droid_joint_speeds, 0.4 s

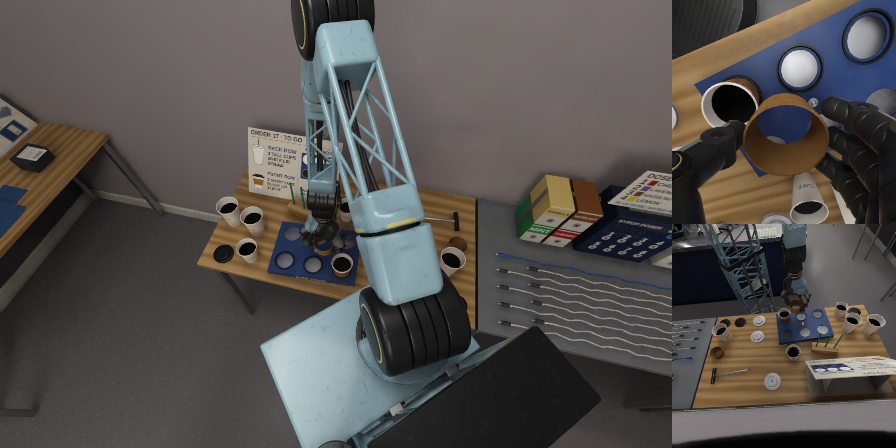R joints 13 55 5 130 25 -8 -59, 497 -63 189, 3 0 -100, 92 40 3, 71, tips 0 -46 176, 30 42 178, 0 48 178, -30 42 178. Torso joints 838. Base. Camera 0 169 1176, 47 -26 -84, -49 -87 0

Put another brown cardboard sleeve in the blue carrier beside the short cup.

[-0.04, 0.27, 0.15, -0.14, 0.42, -0.19, 0.18, 0.63, 0.000, 0.000, 0.000, 0.000, 0.000, 0.000, 0.000, 0.000, 0.000, 0.000, 0.000, 0.000, 0.001, 0.000, 0.000, 0.000]
